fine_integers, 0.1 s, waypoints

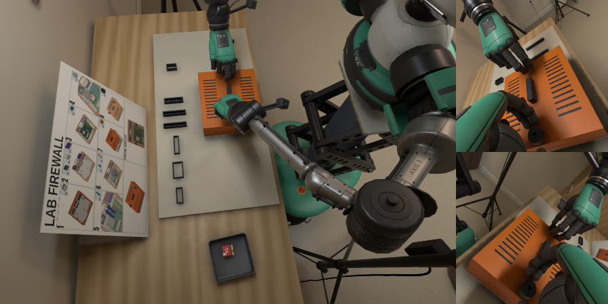R 446 -144 93, 1 0 -100, -9 100 0, 35, tips 15 22 124, 24 72 125, 7 72 126, -10 41 65, -21 40 59. L 448 42 92, 0 1 -100, -24 97 1, 36, tips 15 -22 124, 23 -72 125, 6 -72 125, -10 -40 66, -21 -40 59. Base. Camera 545 455 850, -8 -38 -92, -99 13 4
44630,-14386,9268,-1431,31319,-74,3548,1492,2157,12418,2414,7166,12536,677,7243,12553,-967,4072,6546,-2096,3962,5935,44766,4173,9233,3765,-31157,-155,3570,1512,-2166,12439,2341,-7246,12505,600,-7226,12527,-1023,-4040,6561,-2133,-3956,5900,0,0,0

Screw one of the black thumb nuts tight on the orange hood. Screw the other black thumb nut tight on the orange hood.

44662,-14371,9200,-10034,29723,-33,3510,1422,2212,12417,2414,7171,12534,677,7249,12550,-972,4083,6508,-2152,3982,5782,44627,4002,9218,12046,-28960,-105,3580,1529,-2173,12441,2335,-7313,12601,598,-7232,12523,-1035,-4062,6519,-2097,-3961,5903,32,7,3
